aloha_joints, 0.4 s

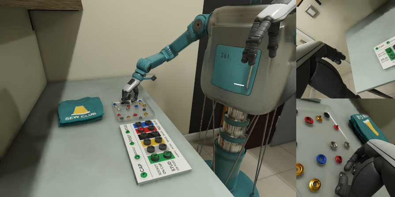R joints 5 55 -16 110 34 -52 29, 452 -360 4, 3 1 -100, 100 6 3, 4, tips 17 33 106, 18 61 108, 7 43 74. L joints 90 55 -48 136 77 -109 70, 398 222 350, 0 0 -100, -100 0 0, 96, tips 15 12 123, 21 -106 124, 4 -106 125. Torso joints 326. Base. Camera 866 431 429, -51 -76 -41, -83 56 0
[1.577, 0.959, -0.836, 2.371, 1.337, -1.911, 1.217, 1.00, 0.015, 0.012, 0.123, 0.021, -0.106, 0.124, 0.004, -0.106, 0.125, 0.086, 0.961, -0.285, 1.924, 0.595, -0.912, 0.499, 0.04, 0.017, 0.033, 0.106, 0.018, 0.061, 0.108, 0.007, 0.043, 0.074, 0.326, 0.000, 0.000, 0.000]

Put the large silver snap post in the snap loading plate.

[1.577, 0.959, -0.836, 2.371, 1.337, -1.911, 1.217, 1.00, 0.015, 0.012, 0.123, 0.021, -0.106, 0.124, 0.004, -0.106, 0.125, 0.087, 0.961, -0.285, 1.925, 0.595, -0.914, 0.500, 0.00, 0.018, 0.038, 0.106, 0.019, 0.055, 0.107, 0.007, 0.043, 0.074, 0.326, 0.000, 0.000, 0.000]
